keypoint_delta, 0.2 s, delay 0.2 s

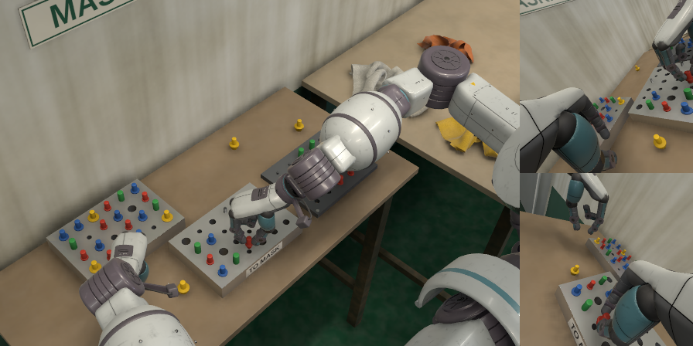R -8 1120 873, -6 100 1, -98 -6 19, 0, tips 22 42 153, 24 71 155, 9 55 83. L -236 1087 752, -3 97 23, 13 23 -96, 11, tips 21 -36 153, 23 -80 155, 9 -54 93. Base. Camera 2031, 1 72 69, 100 -1 0

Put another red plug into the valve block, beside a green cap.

R502505501494501501503501499t500504499i500496499m500499501 L500500500501500496500498505t500500500i500500500m500500500 B500500500
